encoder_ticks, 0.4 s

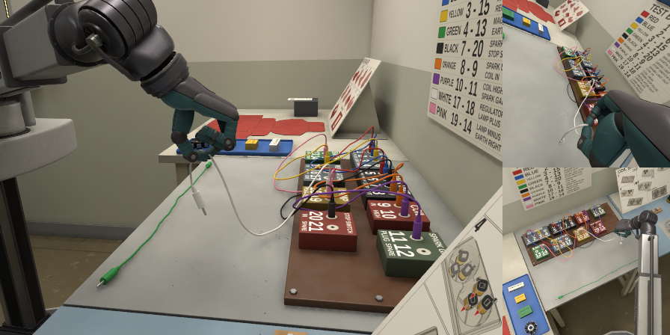R joints 30 98 168 35 -87 -72, 674 -236 149, 0 0 -100, 73 68 0, 0, tips 18 41 102, 20 51 102, 7 33 70, -8 29 64, -17 31 57. Torso joints 609. Base. Camera 848 -754 314, -20 93 -30, 98 20 -2
2392,3164,168,2448,1061,1232,0,18,41,102,20,51,102,7,33,70,-8,29,64,-17,31,57,609,0,0,2048

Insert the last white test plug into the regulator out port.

2426,3130,159,2448,1093,1218,0,18,49,97,22,42,95,7,33,70,-8,29,63,-17,31,57,609,0,0,2048
